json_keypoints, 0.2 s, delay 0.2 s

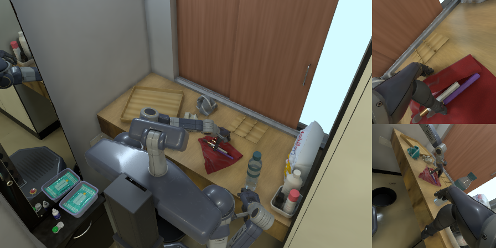R 293 -231 932, 15 15 -98, 71 67 21, 96, tips 15 -12 123, 21 105 125, 4 106 125, -13 107 122, -28 104 102. L 638 87 814, 0 0 -100, -98 18 0, 96, tips 15 12 123, 21 -104 125, 4 -107 125, -13 -106 121, -28 -104 102. Base. Camera -453 -498 2235, 55 43 -72, 60 -80 -1
{"right": {"points": [275.2, -248.7, 1049.5, 252.1, -269.8, 920.0, 334.4, -191.8, 944.5], "thumb": [15.0, -12.2, 123.0], "index": [21.0, 104.7, 124.6], "middle": [3.6, 106.0, 125.2], "ring": [-12.8, 106.7, 121.5], "little": [-28.1, 104.4, 102.2]}, "left": {"points": [638.6, 86.6, 933.8, 581.1, 97.2, 814.0, 695.3, 76.7, 813.5], "thumb": [15.5, 11.8, 123.1], "index": [20.8, -103.5, 124.9], "middle": [3.7, -106.5, 125.1], "ring": [-12.7, -106.5, 121.3], "little": [-28.4, -104.4, 102.1]}, "base": [0.0, 0.0, 0.000]}

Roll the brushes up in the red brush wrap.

{"right": {"points": [275.1, -248.6, 1049.6, 252.0, -269.6, 920.0, 334.3, -191.6, 944.6], "thumb": [15.2, -11.9, 123.5], "index": [21.0, 105.9, 124.4], "middle": [3.7, 106.2, 125.2], "ring": [-12.7, 106.3, 121.6], "little": [-28.0, 104.6, 102.3]}, "left": {"points": [636.2, 88.7, 933.8, 580.5, 97.6, 814.1, 690.5, 80.4, 813.4], "thumb": [15.5, 3.7, 125.2], "index": [20.5, -102.7, 125.6], "middle": [3.8, -104.3, 126.1], "ring": [-12.6, -99.3, 121.3], "little": [-27.4, -99.2, 105.5]}}
